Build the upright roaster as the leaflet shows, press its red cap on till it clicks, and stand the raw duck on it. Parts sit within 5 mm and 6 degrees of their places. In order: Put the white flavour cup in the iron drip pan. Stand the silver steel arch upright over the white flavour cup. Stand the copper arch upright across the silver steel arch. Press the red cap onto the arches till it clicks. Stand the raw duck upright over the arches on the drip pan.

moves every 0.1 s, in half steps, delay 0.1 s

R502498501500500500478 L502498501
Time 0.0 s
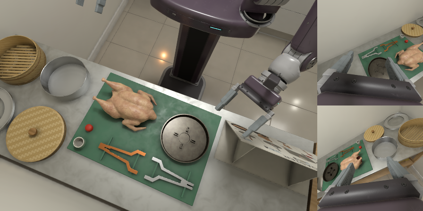C571 R441645397467561428419521555094e479544432 L556633282441557443445524580094e594542352

R500508484501496503500
R495522457502492508500
R492534428503488511500 L500500500
R490542408503486514500
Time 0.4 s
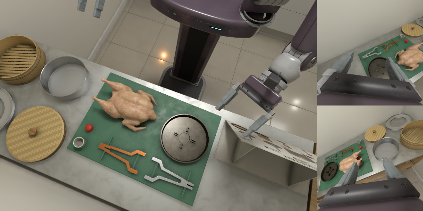C571 R440650388468561427416517551072e475548428 L556633283441557443445524580094e594542352

R488548395503486514500
R487552390502486513500
R488552388501486510500
R488550388501486510500
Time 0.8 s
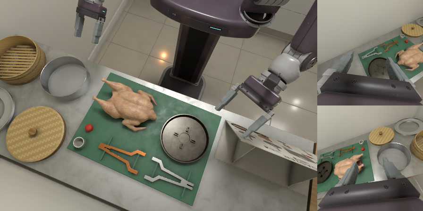C571 R436661365471560425410508542072e466559412 L556633282441557443445524580094e593542352

R488550388501486510500
R486548387500486507500
R486550387501488505500
R485548389501488505500
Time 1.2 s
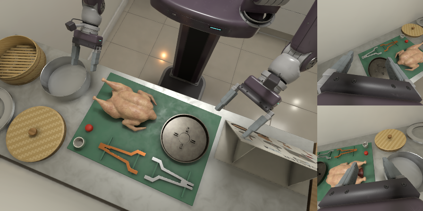C571 R433672341475559423406503533072e461571395 L556633282441557443445524580094e593542352

R485548389500488504500
R485548389498488503500
R484548390498488503500
R482548389498488503500
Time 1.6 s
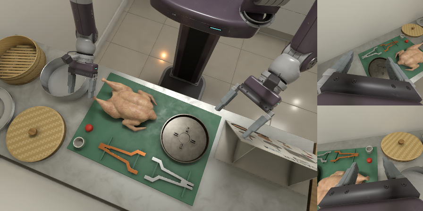C571 R429684317481559421403501524072e459585380 L556633282441557443445524580094e594542353

R484548390498488503500
R483548392499490502500
R487546406499492502500
R489544426497492501500
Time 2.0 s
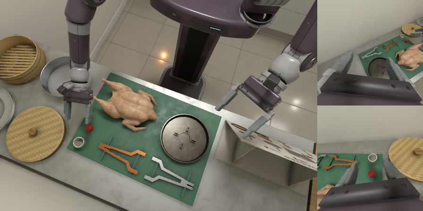C571 R426695294487558420401500516072e458603369 L556633282441557443445524580094e594542353

R491542448
R495542469
R499530486499500502500
hold
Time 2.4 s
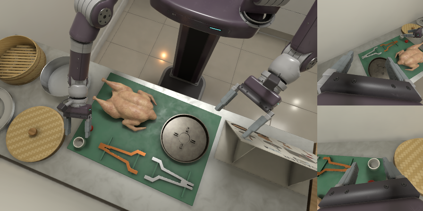C571 R424704286490558419401500513072e458615366 L556633282441557443445524580094e594542353

hold
R501498503
hold
hold
hold
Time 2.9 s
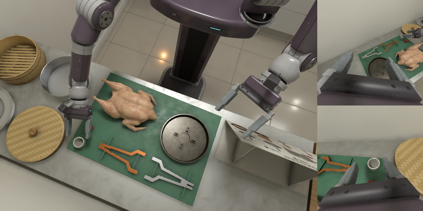C571 R424704286489557419401500513072e458616366 L556633282441557443445524580094e594542353

hold
R499508497
R495522490
R492532481
R492536479
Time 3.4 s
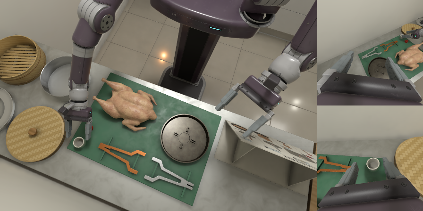C571 R423708284489558419401500513072e458622365 L556633282441557443445524580094e594542353

R492532481
R495526485
R498518487
R501510491
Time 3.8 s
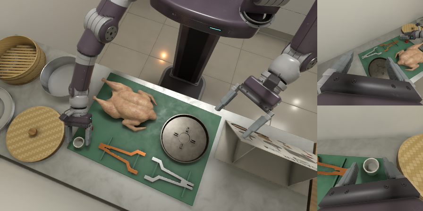C571 R421715280490558419401500513072e459633365 L556633282441557443445524580094e594542353

R502502497
hold
hold
hold
hold
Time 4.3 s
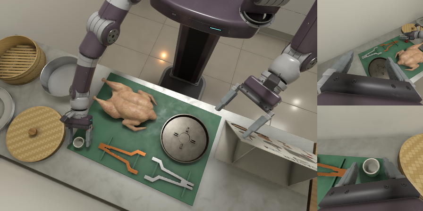C571 R421715279489557419401500513072e460634365 L556633282441557443445524580094e594542353

hold
R502496501
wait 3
R503496502500500500466
hold
hold
R501498503
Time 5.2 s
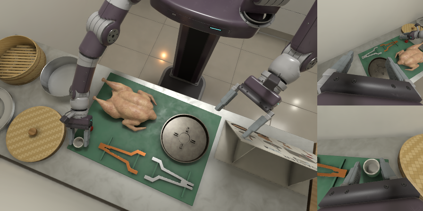C571 R422715279489557419401500513045e460634365 L556633282441557443445524580094e594542353

hold
R501498503500500500492
R502494504
R502488504
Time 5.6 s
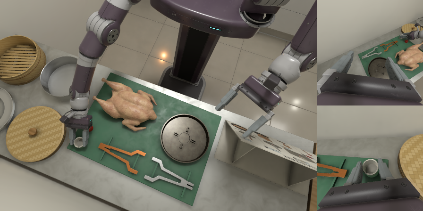C571 R422715279489557419401500513045e460633365 L556633282441557443445524580094e594542353

R502478501
R502470501
R502466501
R503468502
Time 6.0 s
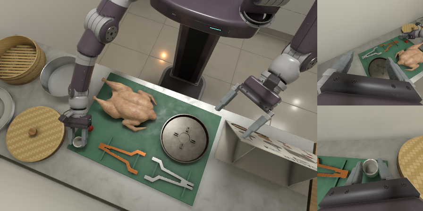C571 R421711279489557419401500513045e459627364 L556633282441557443445524580094e594542353

R503476502
R503484502
R501490503
hold
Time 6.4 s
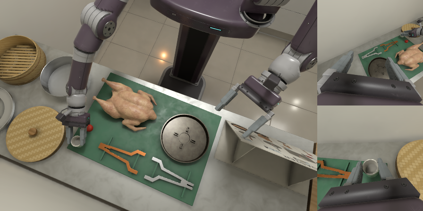C571 R422707279489557419401500513045e459623364 L556633282441557443445524580094e594542353

hold
hold
hold
R523484500499494502500
R549470497497486501500
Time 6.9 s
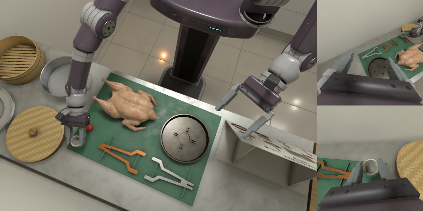C571 R423706279490557419401500512045e459622363 L556633282441557443445524580094e594542353

R581470493496478500500
R607480492496472500500
R624486495496470502500
R630488497497470501500
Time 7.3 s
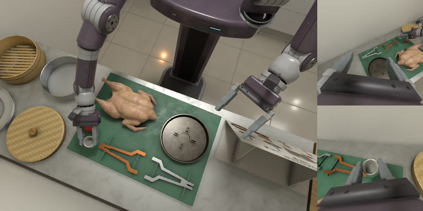C571 R443701278504555417400499494045e465614361 L556633282441557443445524580094e594542353

R631490499497472501500
R632490502498472499500
R632492505498472499500
R633492508500472500500
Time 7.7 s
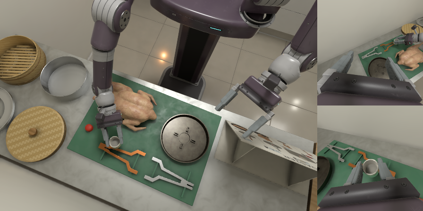C571 R470700278520554418403498475045e475609357 L556633282441557443445524580094e594542353

R632492509500472500500e552480480
R632492509500474500500e553482478 Le499498495
R631492511500474500500
R630494513501474498500
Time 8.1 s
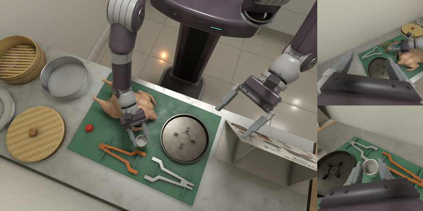C571 R498699279534555424409498458045e486605353 L556634282441557443445524580094e593542352

R629494514501474498500
R630496517501474498500
R627496518501472498500
R620500518503474499500
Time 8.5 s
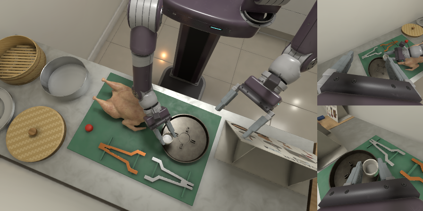C571 R524698282548555432419499442045e499603351 L556633282441557443445524580094e593542352

R599512517503478499500
R573522514501482498500
R540534510
R513538505
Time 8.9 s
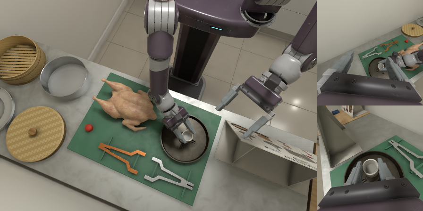C571 R540703285556556439426500432045e507608350 L557633282441557443445524580094e593542352

R500524504
R498506503500500500500
hold
hold
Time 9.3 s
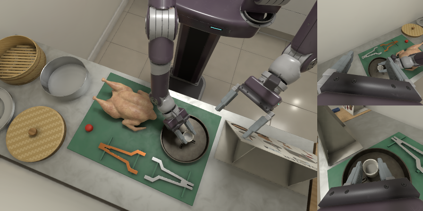C571 R541707285556556439427500432045e508611349 L556633282441557443445524580094e594542352

hold
hold
R496498502
hold
hold
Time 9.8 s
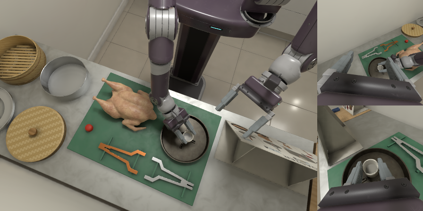C571 R540707285556556439427500432045e507611349 L556633282441557443445524580094e594542352

R499498502
hold
R498500503
R494506506
R489512507
R490516505
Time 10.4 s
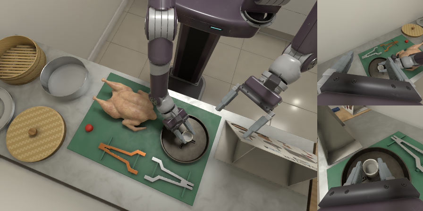C571 R539708285556556439427500432045e506613350 L556633282441557443445524580094e594542352

R494518506
R498516503
R499512502
R501512503
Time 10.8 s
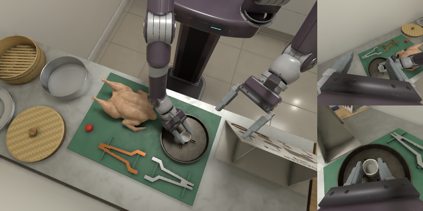C571 R539712286556556439427500432045e506616350 L556633282441557443445524580094e594542352

R500510504
R498504503
hold
hold
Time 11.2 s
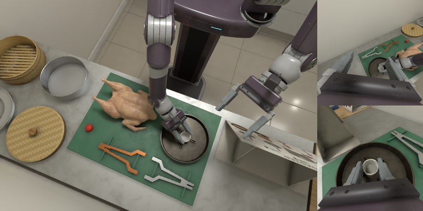C571 R539713286556556439427500432045e506618350 L557633282441557443445524580094e594542352

R499500502500500500522
hold
hold
hold
R497494505
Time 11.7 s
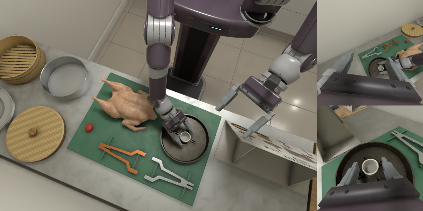C571 R539714286556556439427500432067e506618350 L556633282441557443445524580094e593542352

R486480520
R474464528
R468448518501500505500
R470436496502500508500
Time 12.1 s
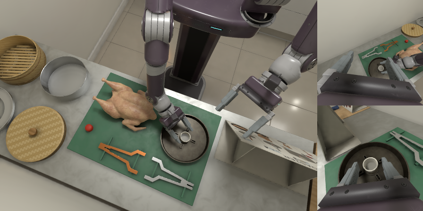C571 R535709289556556439426500432067e503610351 L556633282441557443445524580094e594542352

R476430469
R483432455501498498500
R485438451500498496500
R488450462499500495500
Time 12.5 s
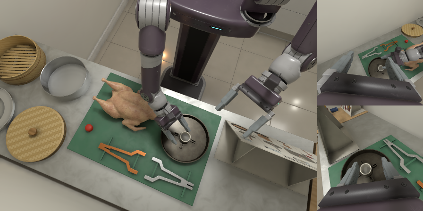C571 R530695282555558440427499432067e501600350 L556633282441557443445524580094e594542352

R492468481
hold
hold
hold
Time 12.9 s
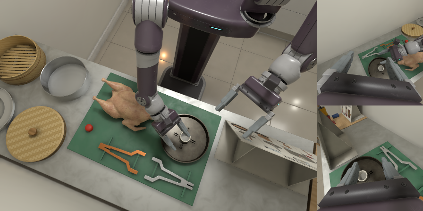C571 R529690278556557439426500432067e500598349 L556633282441557443445524580094e594542352

hold
B502495500
R499498502 B506486500
B511476500
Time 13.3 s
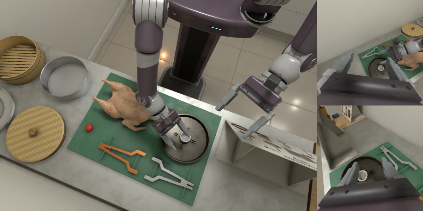C571 R528690278556557439426500432067e497598349 L556633282440556443445524580094e591542352

B516467500
B519459499
B522451499
B525445500
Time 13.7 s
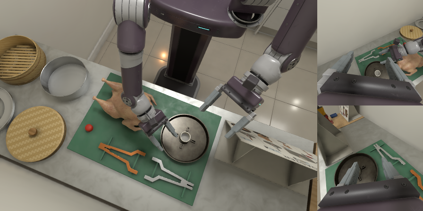C571 R511690277556556439426500432067e478598349 L538633282441557443446524580094e572542351

B527441500
B528439499
B529437499
B529438499
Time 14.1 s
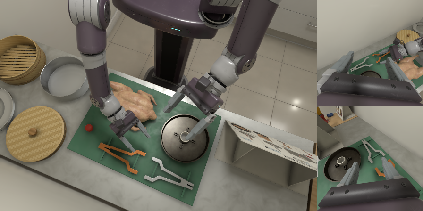C571 R483690276556556439426500432067e450598348 L510633281440557443446524580094e544542350

B527440500
B525445500
B523450499
B520457499
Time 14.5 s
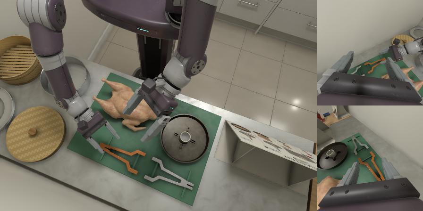C571 R455690275556556439426500432067e424598347 L482633280441557443446524580094e518542349

B516465500
B512474500
B507484500
hold
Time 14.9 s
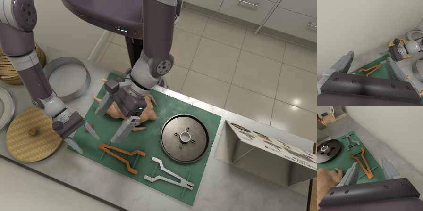C571 R439690275556556439426500433067e411598347 L467633279441557443446524581094e505542349

hold
hold
hold
hold
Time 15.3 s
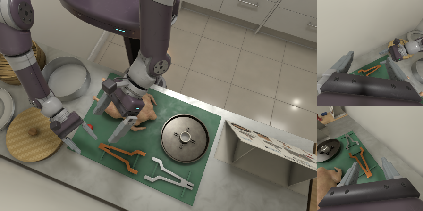C571 R440690275556557439426500433067e411598347 L468633279440556443446524580094e505542349

hold
hold
hold
hold
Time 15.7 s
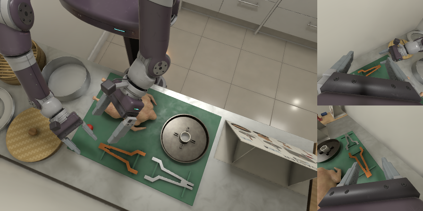C571 R439690275556556439426500433067e411598347 L467633279440557443446524581094e505542349

hold
hold
R499504502 L498504503
R499518502e500520500 L498518503e499520497
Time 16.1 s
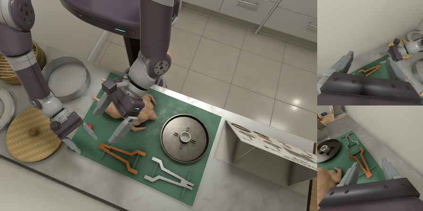C571 R440690275556556439426500433067e411598347 L467633279440557443446524581094e505542349

R498534503e500536500 L499534502e499536497
R500544504e500546500 L501544503e499546497
R501542503e500546500 L501542503e499544497
R501534503e500538500 L501534503e500540504
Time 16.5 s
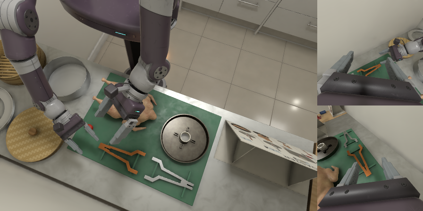C571 R440698275556556439426500433067e411607347 L467641279440557443446524581094e505551348

R499518502 L499516502e501526505
L498502503e499508502
hold
L500500504
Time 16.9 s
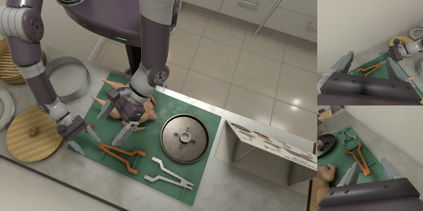C571 R440701275556556439426500433067e411610347 L467645279440557443446524580094e505553349

hold
R501498503 L501500503500500500462
R518498509501498503500 L509506496507492500500
R542498516502496508500 L523516486514480499500
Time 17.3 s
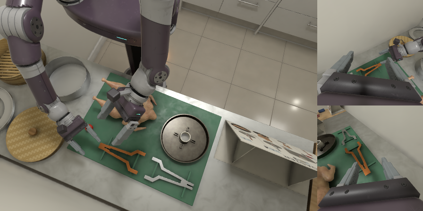C571 R440701275556557439426500432067e412609347 L467645279441557443445523580074e505554349

R569498521502494513500 L539530474522468499500
R590498521502490515500 L555542467526456499500
R603500515502490513500 L565550462526448499500
R609500509502488508500 L568552457526444499500
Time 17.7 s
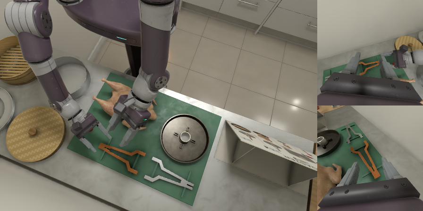C571 R456701279553563443430494428067e425606348 L476653273456567440426511567056e505556343

R611502501502488504500 L572554454523442497500
R609500489502488501500 L572554454519440495500
R585500486499490497500 L557544467514450497500
R553498490499492495500 L540526480508466498500
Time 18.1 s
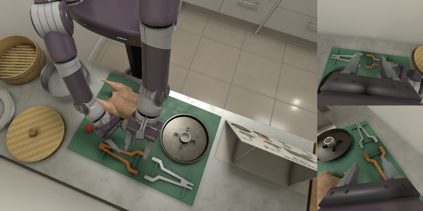C571 R479702277556565449437493423067e437609347 L491665263481577439406503533056e504563336

R531498491500494493500 L529516487504474498500
R524498491499496495500 L523514488504478498500
R525498489499496495500 L523516488504478498500
R528500489499496495500 L526516488502478497500
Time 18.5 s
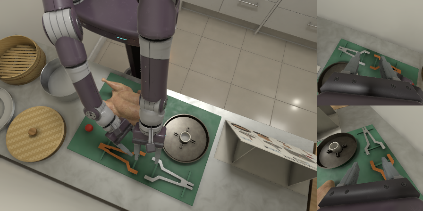C571 R486703275560563451440495420067e439614346 L497669259492580440401502515056e504570337

R531498484498494492500 L535524484502470497500
R531498479497494486500 L548532478502458497500
R528498477498494485500 L558540469500450496500
R514500485 L564544464497444493500e496570465
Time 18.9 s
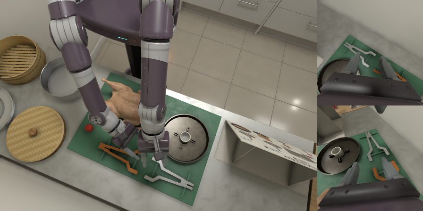C571 R493703270567558453443499418067e441622344 L505676254508581442401503491056e504592344

R502498497 L567548463495440492500
L568548464492438490500e490566438
L567546466487438490500
L564546466484438488500
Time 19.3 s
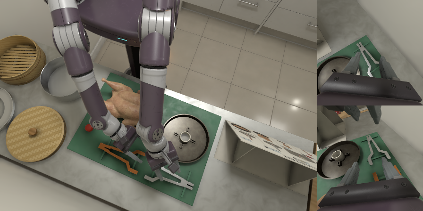C571 R495703269569556453444500417067e441622344 L520687246536579450414507450056e503605332

L561548469482440487500
L557548471479442485500e490574424
L551548477479448485500
L540546484480458486500
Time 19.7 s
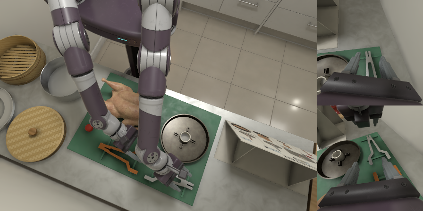C571 R495703269569556453444500417067e441622344 L533697239562569462444505417056e501622318

L531548491484470488500
L522544495e500546465
L514538497
L504520500
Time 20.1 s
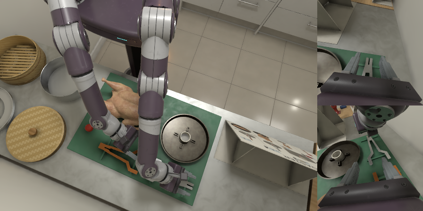C571 R495703269569556453444500417067e441622344 L539708236572562469460501408056e501634312

L501504503498500499500
hold
hold
hold
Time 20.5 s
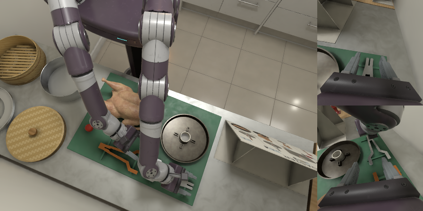C571 R495703269569556453444500417067e441622344 L540710236572562469460500408056e501635312

hold
L498496503
L497494505
hold
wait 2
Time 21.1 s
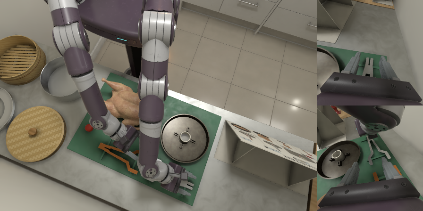C571 R495703269569556453444500417067e441622344 L539709236572562469460500408056e501635312

L504514500
L511530497
L513534498
L511526497
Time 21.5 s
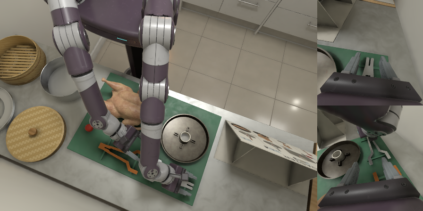C571 R495703269569556453444500417067e441622344 L541715235572562469460500408056e502641311

L510520499
L507514500
L503506502
L501500503
